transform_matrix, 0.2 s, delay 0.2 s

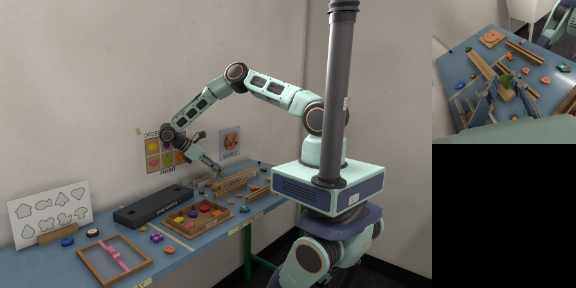R 469 76 899, -29 -71 -64, -93 37 0, 33. Base. Camera -496 819 1333, 77 -58 -25, -60 -80 -1
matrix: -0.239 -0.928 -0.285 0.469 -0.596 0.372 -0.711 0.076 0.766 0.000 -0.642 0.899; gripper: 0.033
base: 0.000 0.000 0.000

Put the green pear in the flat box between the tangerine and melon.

matrix: -0.494 -0.638 -0.591 0.394 -0.414 0.770 -0.485 0.180 0.765 0.006 -0.644 0.897; gripper: 0.031
